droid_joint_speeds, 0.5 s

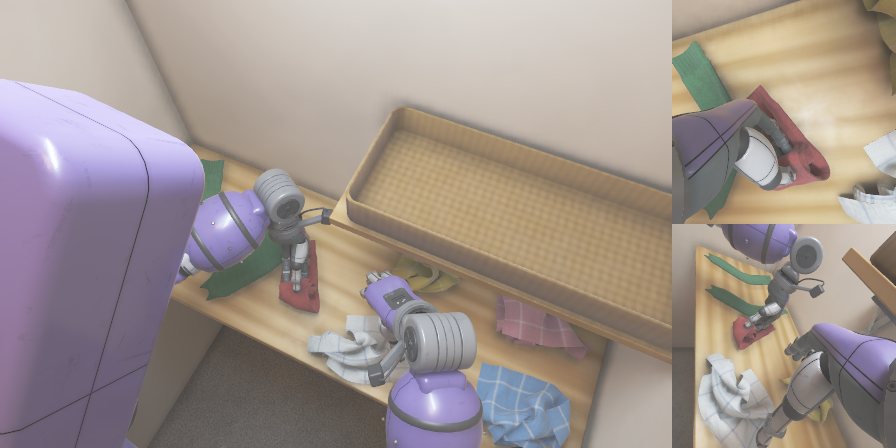R joints 23 20 -6 128 44 -97 -21, 380 -131 963, 0 0 -100, 65 76 0, 96, tips 15 -12 123, 21 106 124, 4 107 125, -13 107 122. L joints 50 13 -37 76 37 -102 57, 424 64 837, -66 -29 -70, -64 -28 72, 19, tips 13 -29 125, 21 -61 125, 4 -63 125, -13 -62 122. Torso joints 505. Base. Camera 132 -212 1748, 42 26 -87, 44 -90 -5

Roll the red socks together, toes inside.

[0.00, 0.00, 0.00, 0.00, 0.00, 0.00, 0.00, 0.00, 0.000, 0.000, 0.000, 0.000, 0.000, 0.000, 0.000, 0.000, 0.000, 0.000, 0.000, 0.000, 0.03, 0.01, -0.01, 0.00, -0.04, 0.03, -0.01, 0.74, 0.004, -0.002, 0.000, 0.000, -0.006, 0.000, 0.000, -0.002, 0.000, 0.000, -0.005, 0.000, 0.000, 0.000, 0.000, 0.000]
